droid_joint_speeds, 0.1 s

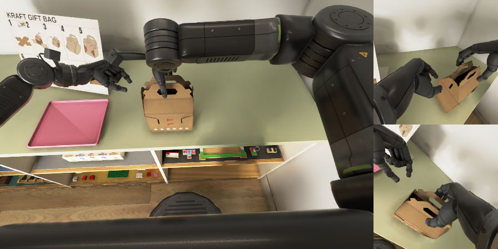R joints 95 12 -92 103 57 -85 86, 462 58 1012, 0 0 -100, 99 11 0, 70, tips 15 4 124, 21 89 125, 4 89 125, -12 90 121, -27 92 108. L joints 45 61 -45 100 110 -44 14, 484 188 994, -17 -76 -63, -96 27 -7, 12, tips 15 -28 125, 15 -65 126, 6 -43 74, -10 -40 66, -22 -40 59. Torso joints 313. Base. Head -2 57. Camera 75 -1 1389, 52 -2 -85, -4 -100 0

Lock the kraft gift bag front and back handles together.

[0.00, 0.00, 0.00, 0.00, 0.00, 0.00, 0.00, 0.27, 0.000, 0.000, 0.000, 0.000, 0.000, 0.000, 0.000, 0.000, 0.000, 0.000, 0.000, 0.000, 0.000, 0.000, 0.000, -0.35, 0.53, -0.08, 0.55, -0.34, 0.80, 0.97, 0.88, 0.000, 0.000, 0.000, 0.000, 0.000, 0.000, 0.000, 0.000, 0.000, 0.000, 0.000, 0.000, 0.000, 0.000, 0.000, 0.000, 0.000, 0.000, 0.00, 0.00, 0.00]
